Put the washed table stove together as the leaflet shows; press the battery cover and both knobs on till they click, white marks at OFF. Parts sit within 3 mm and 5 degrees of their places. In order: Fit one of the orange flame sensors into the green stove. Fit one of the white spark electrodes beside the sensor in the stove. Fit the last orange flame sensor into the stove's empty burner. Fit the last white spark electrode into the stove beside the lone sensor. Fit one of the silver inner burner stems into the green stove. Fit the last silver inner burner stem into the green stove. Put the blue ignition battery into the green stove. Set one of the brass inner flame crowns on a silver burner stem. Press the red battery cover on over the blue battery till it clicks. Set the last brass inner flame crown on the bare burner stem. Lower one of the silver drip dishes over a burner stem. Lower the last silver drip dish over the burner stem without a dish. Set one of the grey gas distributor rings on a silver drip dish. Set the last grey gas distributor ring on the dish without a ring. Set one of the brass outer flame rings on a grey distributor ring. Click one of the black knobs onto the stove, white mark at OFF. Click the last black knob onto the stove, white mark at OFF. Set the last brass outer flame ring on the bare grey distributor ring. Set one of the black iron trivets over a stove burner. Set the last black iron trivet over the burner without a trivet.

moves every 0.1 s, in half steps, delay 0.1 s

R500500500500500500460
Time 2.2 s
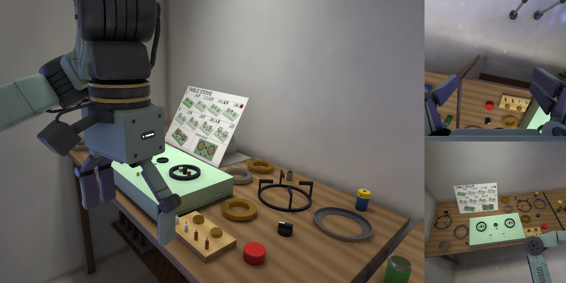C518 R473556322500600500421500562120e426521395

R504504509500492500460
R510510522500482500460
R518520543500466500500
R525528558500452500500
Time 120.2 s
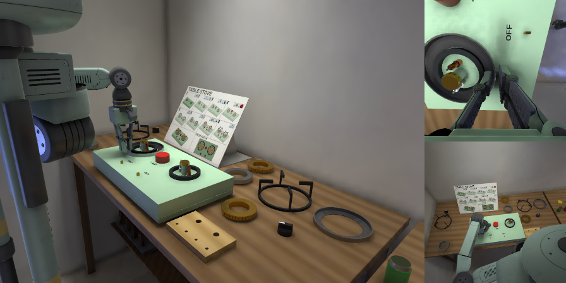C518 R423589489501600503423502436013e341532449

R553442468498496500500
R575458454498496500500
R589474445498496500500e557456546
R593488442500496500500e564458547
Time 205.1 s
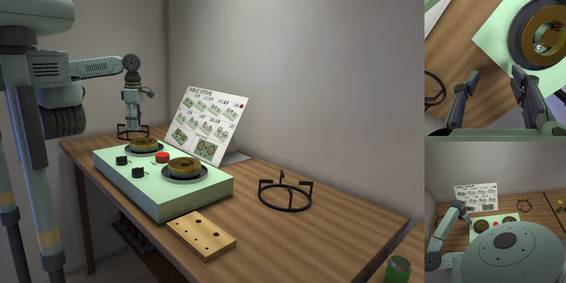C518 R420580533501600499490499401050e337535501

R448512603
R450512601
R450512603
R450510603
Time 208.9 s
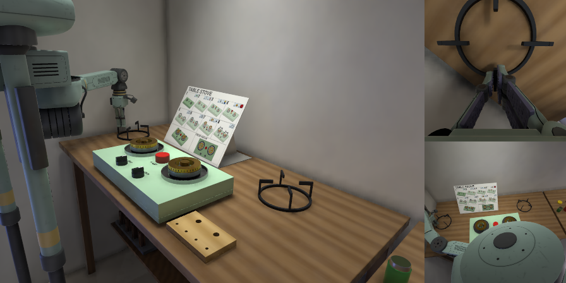C518 R386599601500600500491500400005e358545516

R500492500
R500476500
R501452496
R504430489
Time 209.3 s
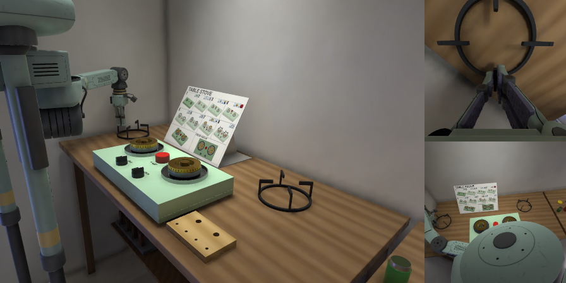C518 R386597602499600500491500400005e358544516

R508416476
R515408461
R523416439
R530430419
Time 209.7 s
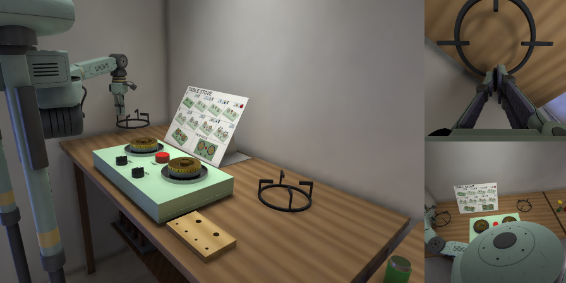C518 R389578593499600501491501400005e353534512

R533452406e445462457
R536470400e445468453
R536484398497500496500e452480460
R539488393
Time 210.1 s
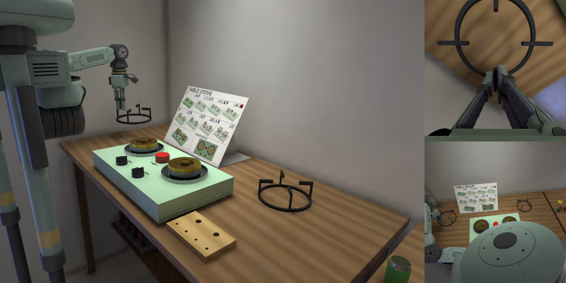C518 R396571573499600501491501400005e342528503

R537490395
R539492395
R540492397
R539492393
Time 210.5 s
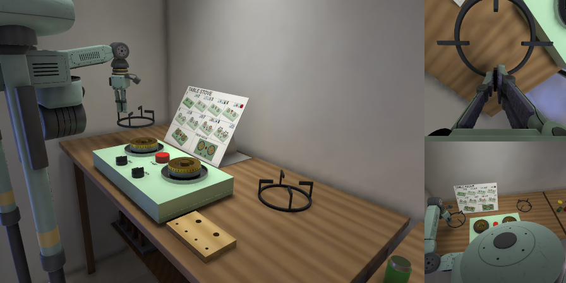C518 R403570554499600501491501400005e336526497

R539490393
R539490395
R540492397
R538494397
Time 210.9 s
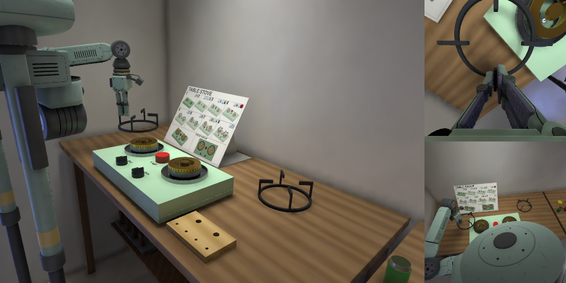C518 R411568532499600501491501400005e332523492

R538494399
R537496402e504496501
R533500413e505502507
R528504430
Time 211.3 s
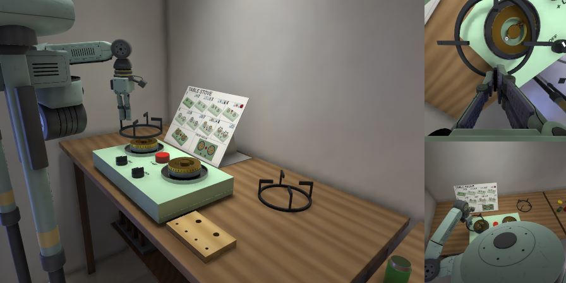C518 R419568511499600501491501400005e332520490

R518506454
R510506476
R504504491
hold
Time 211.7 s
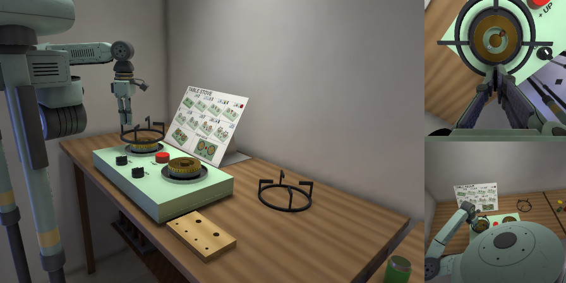C518 R422569503499600500491500400005e333519491

R502498500
hold
hold
R500522500499500496500
R502546502497500496500
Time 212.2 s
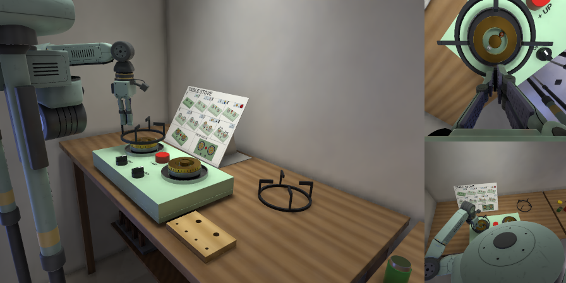C518 R422571503500600500491500400005e333521492

R502546500497500496500
R500530500
R500520500
R500516500
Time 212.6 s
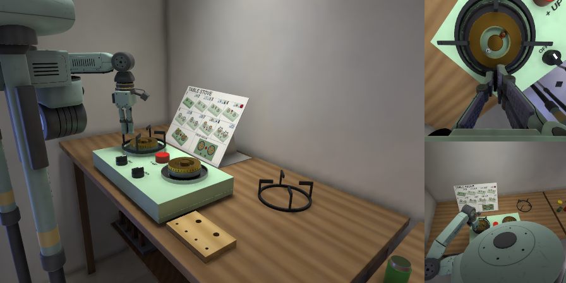C518 R422579503501600499491499400005e332525493

R500514500
R500512500
R500508500
R500506500
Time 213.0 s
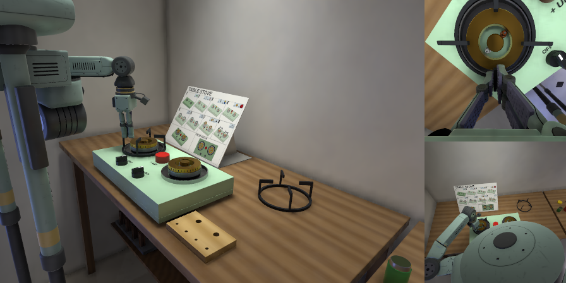C518 R422582503501600499491499400005e332526493

hold
hold
R500500500500500500512
hold
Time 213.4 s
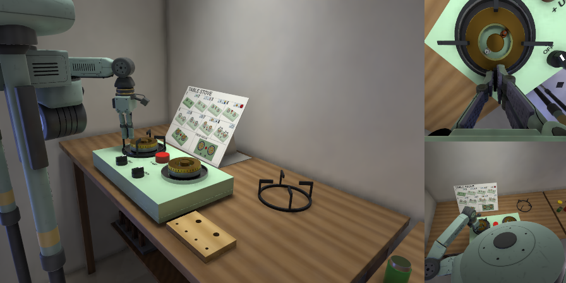C518 R422583503501600499491499400005e332526493

hold
hold
hold
hold
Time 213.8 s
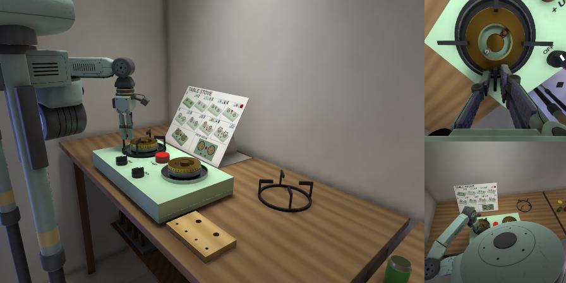C518 R422583503501600499491499400018e332526493

R500484500500500500504
R504466497
R517450491
R536446483
